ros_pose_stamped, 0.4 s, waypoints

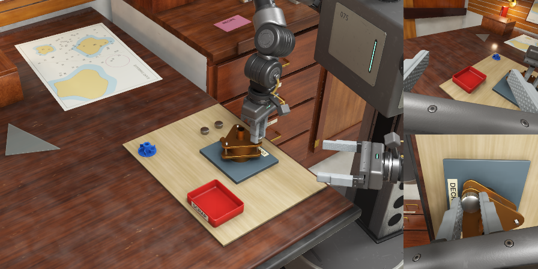R 464 49 105, 0 1 -100, 91 42 0, 24. L 482 351 255, 74 -66 -11, -67 -74 -5, 110. Base. Camera 1146 1081 1065, -35 -71 -62, -90 44 1
right_pose: {position: {x: 0.4637, y: 0.0489, z: 0.1047}, orientation: {x: -0.538, y: -0.843, z: -0.002, w: 0.003}}
right_gripper: {position: 0.0241}
left_pose: {position: {x: 0.4821, y: 0.3511, z: 0.2554}, orientation: {x: 0.689, y: -0.282, z: 0.631, w: 0.221}}
left_gripper: {position: 0.1100}
base: {forward: 0.0000, left: 0.0000, turn_left: 0.000}

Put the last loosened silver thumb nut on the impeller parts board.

right_pose: {position: {x: 0.4634, y: 0.0495, z: 0.1052}, orientation: {x: -0.090, y: -0.996, z: -0.003, w: 0.002}}
right_gripper: {position: 0.0152}
left_pose: {position: {x: 0.4815, y: 0.3512, z: 0.2556}, orientation: {x: 0.688, y: -0.282, z: 0.631, w: 0.221}}
base: {forward: 0.0006, left: 0.0000, turn_left: 0.001}
